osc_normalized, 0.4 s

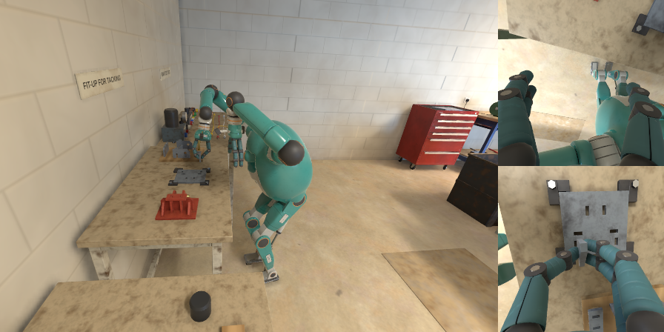R 444 5 107, 18 22 -96, 97 -22 14, 1, tips 0 -9 144, 12 10 146, -12 10 146. L 335 307 224, 0 0 -100, 0 -100 0, 126, tips 0 75 145, 12 -74 147, -12 -74 147. Base. Camera 577 1198 619, -30 -85 -43, -95 31 5

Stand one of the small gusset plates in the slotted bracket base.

[-0.009, 0.009, -0.269, 0.001, -0.004, -0.006, 1.00, 0.000, 0.000, 0.000, 0.000, 0.000, 0.000, 0.000, 0.000, 0.000, 0.000, 0.000, 0.000, 0.000, 0.000, 0.000, -1.00, 0.000, 0.000, 0.000, 0.000, 0.000, 0.000, 0.000, 0.000, 0.000, 0.000, 0.000, 0.000]
